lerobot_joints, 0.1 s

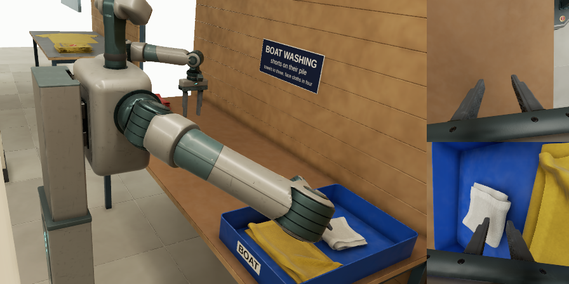R joints 69 63 -97 114 -151 53 -15, 652 -364 849, 64 0 -77, -77 -1 -64, 37. L joints 97 70 -96 111 92 -89 -48, 529 436 1011, 0 0 -100, -100 -2 0, 59. Torso joints 741. Base. Camera -241 -1088 1611, 47 79 -40, 87 -48 8
{"right_j1.pos": 69.1, "right_j2.pos": 62.6, "right_j3.pos": -97.1, "right_j4.pos": 113.7, "right_j5.pos": -150.9, "right_j6.pos": 53.1, "right_j7.pos": -15.4, "right_grip.pos": 29, "left_j1.pos": 96.5, "left_j2.pos": 69.7, "left_j3.pos": -95.8, "left_j4.pos": 110.6, "left_j5.pos": 92.0, "left_j6.pos": -89.4, "left_j7.pos": -48.3, "left_grip.pos": 46, "t1.pos": 740.9, "forward.pos": 0.0, "left.pos": 0.0, "turn_left.pos": 0.0}

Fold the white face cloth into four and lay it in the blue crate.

{"right_j1.pos": 74.4, "right_j2.pos": 63.4, "right_j3.pos": -97.5, "right_j4.pos": 115.2, "right_j5.pos": -138.9, "right_j6.pos": 57.0, "right_j7.pos": -21.9, "right_grip.pos": 31, "left_j1.pos": 96.5, "left_j2.pos": 69.7, "left_j3.pos": -95.8, "left_j4.pos": 110.5, "left_j5.pos": 92.0, "left_j6.pos": -89.4, "left_j7.pos": -48.3, "left_grip.pos": 46, "t1.pos": 740.8, "forward.pos": 0.0, "left.pos": 0.1, "turn_left.pos": 0.0}
